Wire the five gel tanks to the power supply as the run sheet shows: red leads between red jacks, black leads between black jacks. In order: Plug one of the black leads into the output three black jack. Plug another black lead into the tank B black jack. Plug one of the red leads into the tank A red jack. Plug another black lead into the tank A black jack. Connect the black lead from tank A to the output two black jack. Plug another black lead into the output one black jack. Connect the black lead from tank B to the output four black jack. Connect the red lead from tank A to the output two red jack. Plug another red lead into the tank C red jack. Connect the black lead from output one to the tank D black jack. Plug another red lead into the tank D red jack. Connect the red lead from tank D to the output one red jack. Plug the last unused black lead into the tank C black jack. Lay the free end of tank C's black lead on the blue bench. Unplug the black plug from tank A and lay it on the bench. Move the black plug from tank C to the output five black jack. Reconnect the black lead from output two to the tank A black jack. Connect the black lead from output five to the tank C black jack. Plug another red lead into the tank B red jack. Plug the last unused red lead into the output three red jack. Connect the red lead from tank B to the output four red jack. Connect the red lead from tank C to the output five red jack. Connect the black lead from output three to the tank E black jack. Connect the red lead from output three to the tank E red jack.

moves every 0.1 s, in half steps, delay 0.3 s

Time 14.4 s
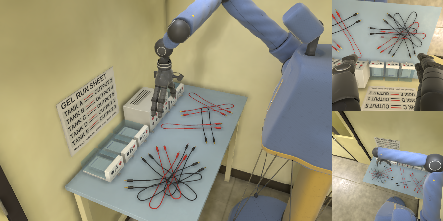C534 R493668512500600500458500409152t500408677i515590678m485590678e565563597

R502498498
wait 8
R504498501t500501500i500499500m500499500
R516498511t500509500i500491500m500491500
R526498522t500512500i500488500m500488500
R521498517t500511499i500489499m500489499
R509496506t500508499i500490499m500490499
Rt500506500i500489500m500489500
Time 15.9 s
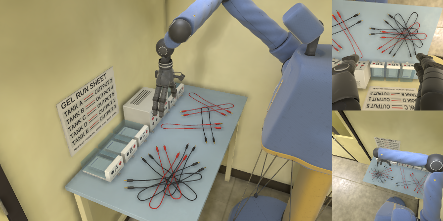C534 R495668514500600500458500409147t500414677i515584679m485584679e565563599

Rt500506500i500488500m500488500
Rt500506500i500488500m500488500
Rt500507500i500488500m500488500
Rt500508500i500488500m500488500
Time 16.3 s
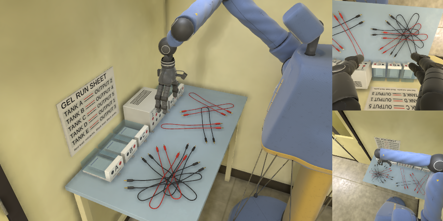C534 R497668516500600500458500409122t500425677i515570678m485570678e566562602

R503496496t500509500i500488500m500488500
Rt500509500i500488497m500488497
Rt500509500i500488491m500488491
Rt500510500i500487485m500487485
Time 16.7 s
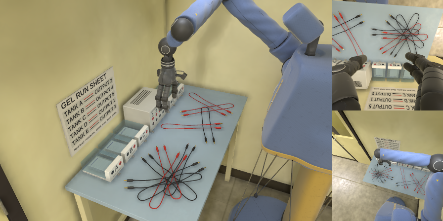C534 R497668516500600500458500409098t500434677i515554678m485554678e566562602

Rt500510500i500488486m500488486
Rt500511495i500489491m500489491
Rt500512489i500490497m500490497 B499503500
Rt500512484i500490499m500490499 B498511499
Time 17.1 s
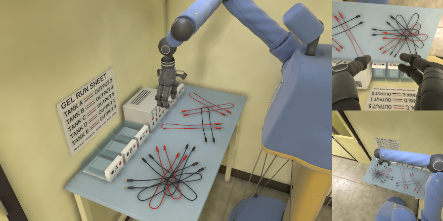C534 R497668516500600500458500409068t500446677i515537666m485537666e566562602

Rt500512487i500494500m500494500 B496519497
R500500490t500509493i500495500m500495500 B494527496
Rt500507498i500495500m500495500 B493536496
Rt500505500 B491543495
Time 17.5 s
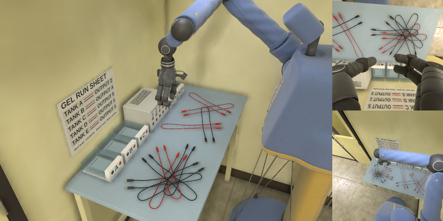C534 R496667514500600500458500409040t500462663i515525660m485525660e566562600

Rt500505500 B490549494
Rt500507500 B489555493
B488559492
Rt500505500 B487563492
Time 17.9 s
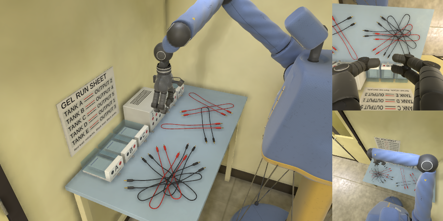C534 R492668498500600500456500410025t500471659i515519660m485519660e563562585

Rt500501499i500499499m500499499 B486566492
Rt500501500i500500499m500500499 B486567492
Rt500501500i500501500m500501500 B486567492
Ri500501501m500501501 B487565492
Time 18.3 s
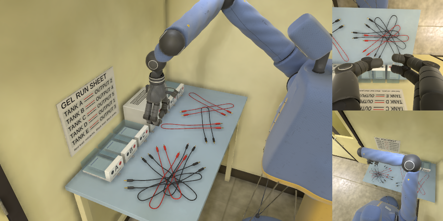C534 R485668476500600500454500411018t500478659i515519660m485519660e558562562

Rt500501500 B487563492
B488559493
B489554494
B490549494
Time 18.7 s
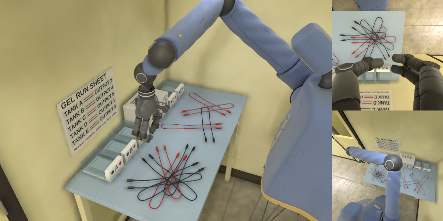C534 R477668451500600500452500412018t500479659i515519660m485519660e552562536

B491543495
B492535496
B494527496
B496518497
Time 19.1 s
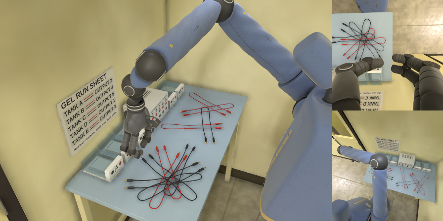C534 R470668431500600500450500413018t500479659i515519660m485519660e547562514

B498510499
hold
hold
hold
